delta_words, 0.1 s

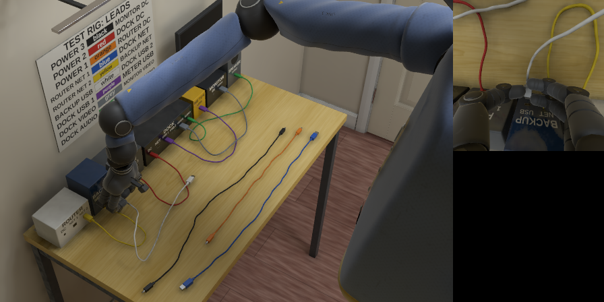R -299 1324 1176, -15 97 22, -57 10 -82, 4, tips 0 -17 160, 15 6 160, -15 14 161. Base. Camera 1370, 0 69 72, 100 0 0

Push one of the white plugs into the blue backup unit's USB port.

R left 13 down 1 away 9 tipaway 1 cw 1 close 4t500508495i500495497m500493497 B500500500
